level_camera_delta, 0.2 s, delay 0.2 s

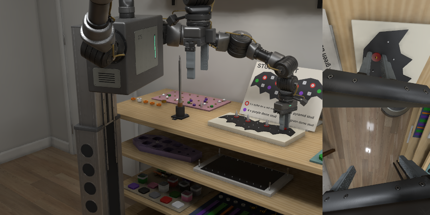R 97 228 1095, 0 100 0, 38 0 92, 110. L 554 638 1749, 1 100 0, -82 1 -57, 23. Base. Camera 679, -1 29 96, 100 2 0

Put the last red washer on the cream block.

R500500500 L501500500500500501515
